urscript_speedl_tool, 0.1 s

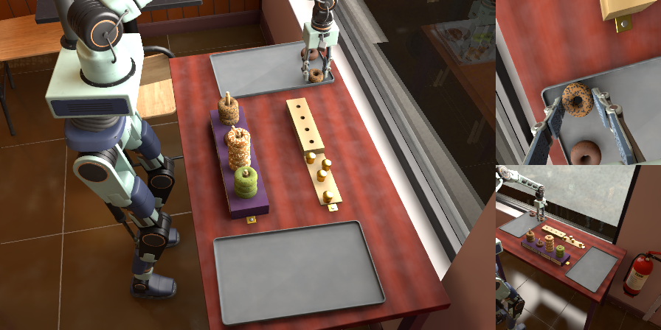R 210 1086 1308, -1 100 0, -98 -1 -22, 51. Base. Camera 1113, -1 76 64, 100 1 0

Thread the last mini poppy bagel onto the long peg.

speedl(in_tool([0.001, 0.001, -0.073, 0.00, 0.00, 0.00]), a=5)
rq_move(162)
set_base([0.000, 0.000, 0.00])
